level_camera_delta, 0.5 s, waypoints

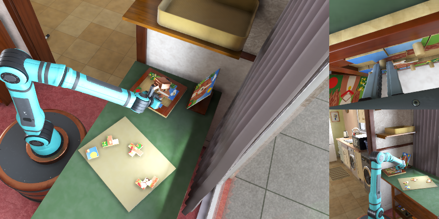R 58 1193 830, 46 65 60, -79 0 61, 10. Camera 1239, 7 84 53, 100 -8 0

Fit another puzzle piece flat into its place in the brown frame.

R500502500499501500512
